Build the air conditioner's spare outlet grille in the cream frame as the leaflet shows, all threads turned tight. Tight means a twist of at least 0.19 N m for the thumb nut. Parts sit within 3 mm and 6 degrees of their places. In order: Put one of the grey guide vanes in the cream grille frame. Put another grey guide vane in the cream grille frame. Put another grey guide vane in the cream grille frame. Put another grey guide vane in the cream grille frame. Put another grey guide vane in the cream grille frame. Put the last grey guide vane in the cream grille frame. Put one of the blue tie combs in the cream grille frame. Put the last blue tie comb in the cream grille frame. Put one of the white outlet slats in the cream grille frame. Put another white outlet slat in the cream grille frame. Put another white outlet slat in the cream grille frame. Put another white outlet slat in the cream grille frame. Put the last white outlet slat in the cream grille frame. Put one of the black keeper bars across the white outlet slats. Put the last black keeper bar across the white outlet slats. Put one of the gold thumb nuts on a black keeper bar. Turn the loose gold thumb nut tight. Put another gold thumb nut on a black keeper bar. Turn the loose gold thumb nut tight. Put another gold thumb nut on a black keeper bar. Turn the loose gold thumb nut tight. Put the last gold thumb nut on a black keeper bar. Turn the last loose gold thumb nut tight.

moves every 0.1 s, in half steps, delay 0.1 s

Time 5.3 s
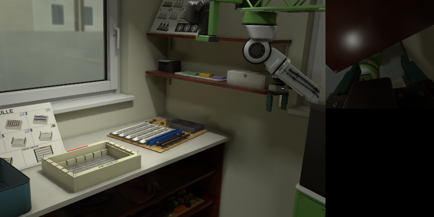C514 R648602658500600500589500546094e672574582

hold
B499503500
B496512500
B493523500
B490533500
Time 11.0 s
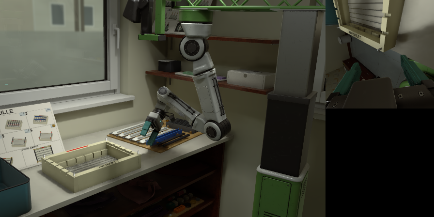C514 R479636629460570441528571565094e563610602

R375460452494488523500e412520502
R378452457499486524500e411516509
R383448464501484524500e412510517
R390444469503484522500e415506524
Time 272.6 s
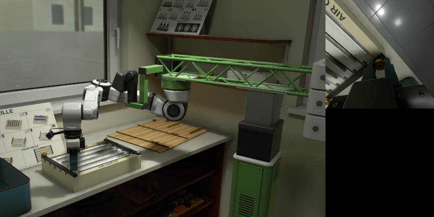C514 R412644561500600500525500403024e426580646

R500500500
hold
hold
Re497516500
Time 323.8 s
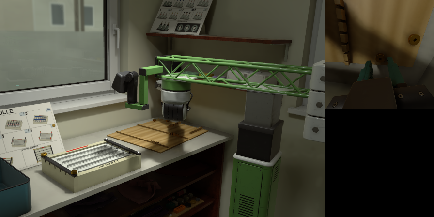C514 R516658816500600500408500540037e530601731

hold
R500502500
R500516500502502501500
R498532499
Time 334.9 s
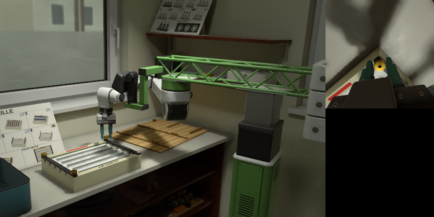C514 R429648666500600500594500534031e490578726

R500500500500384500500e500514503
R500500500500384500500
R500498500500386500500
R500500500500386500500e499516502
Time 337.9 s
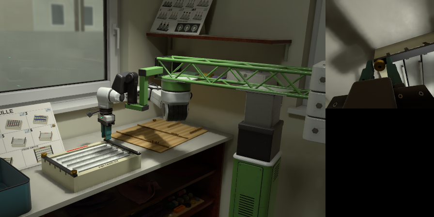C514 R429648666500600501561500421030e489598728

hold
hold
hold
R501500498500522500500
R501500498500564500500
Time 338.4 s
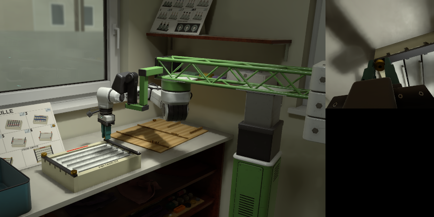C514 R429648667500600501560500420024e489598728

R501500498500600500500
R501500498500614500500e503484502
R501500498500616500500
R501500498500616500500e504484501
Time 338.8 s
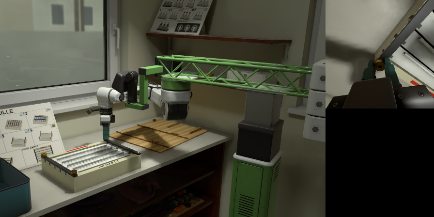C514 R429648667500600500494500400024e489596728

R501500498500616500500
R501500498500616500500
R501500498500614500500e504480501
R501500498500614500500
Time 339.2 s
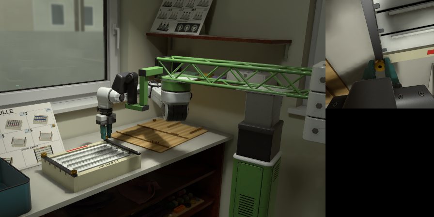C514 R429648667500600500422500438024e489593728

R501500498500616500500
R501500498500616500500
R501500498500614500500e502486501
R501500498500614500500
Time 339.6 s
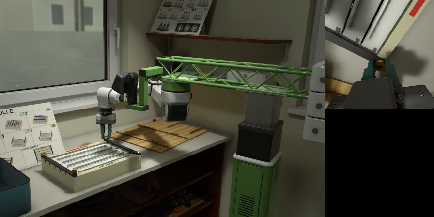C514 R429648667500600500401500516024e490590728

R501500498500614500500e503482500
R501500498497614500500
R501500498499616502500e504482498
R501500498500616500500
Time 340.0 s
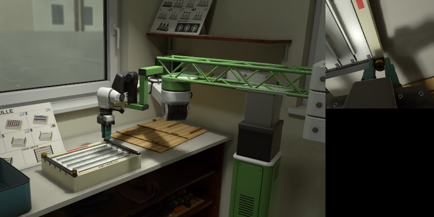C514 R429648667499600500445500584024e490587727

R501500498498614499500
R501500498498614499500e500482497
R501500498498614499500
R501500498500616500500e501476496
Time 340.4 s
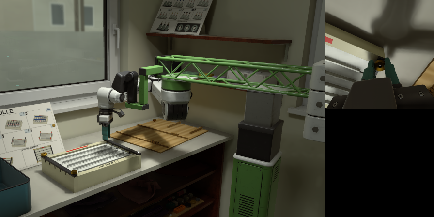C514 R429648667499600500525500597024e490583727

R501500498500616500500
R501500498500614500500
R501500498498614499500e500484497
R501500498498614499500
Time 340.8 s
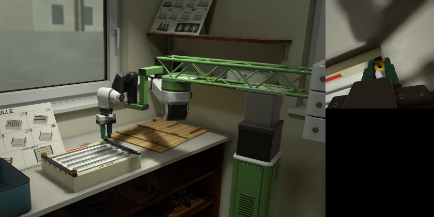C514 R429648667500600501589500546024e490579726

R501500498500594500500
R501500498500550500500
R501500498500516500500
hold
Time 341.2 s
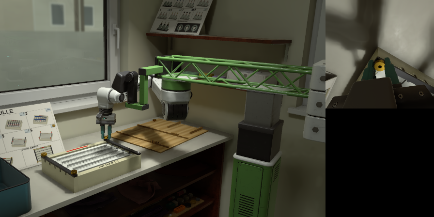C514 R429648667500600500600500494024e490576726

hold
R501500498500498500510
R501500498500498500507
hold
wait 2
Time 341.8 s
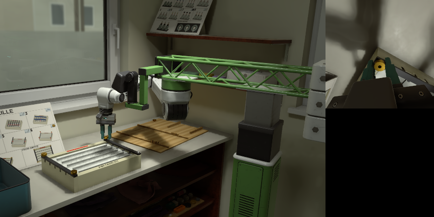C514 R429648666500600501600500494031e490576726

hold
R500498500500478500500e502500501
R500500500500436500500
R500500500500402500500e502514504
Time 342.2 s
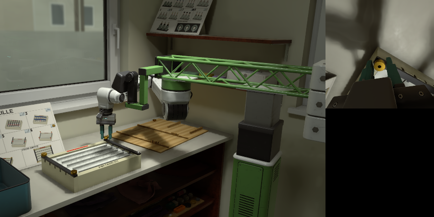C514 R429648666500600501600500496031e490576726

R500500500500388500500
R500498500500384500500
R500500500500384500500e500514503
R500500500500386500500
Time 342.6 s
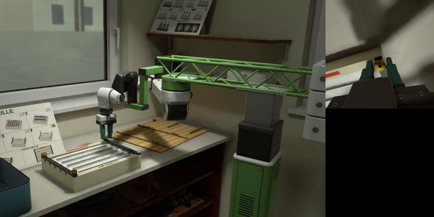C514 R429648666500600500579500561031e490580726

R500500500500386500500
R500498500500384500500
R500498500500384500500e499512502
R500500500500386500500
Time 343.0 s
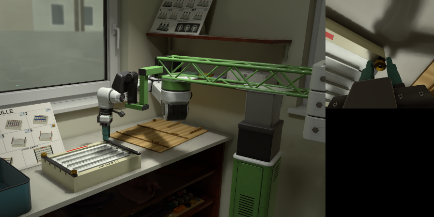C514 R429648666499600500508500600031e491584727

R500500500500386500500
R500500500500386500500e499514502
R501500498500384500500
R501498498502384501500
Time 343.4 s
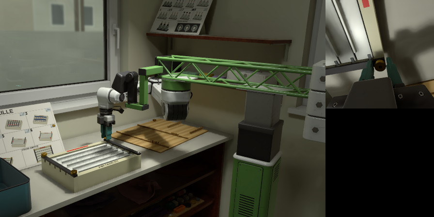C514 R429648666500600499424501565031e490587728

R500500500502386501500e499512502
R500500500500386500500
R500500500500384500500
R500500500500384500500
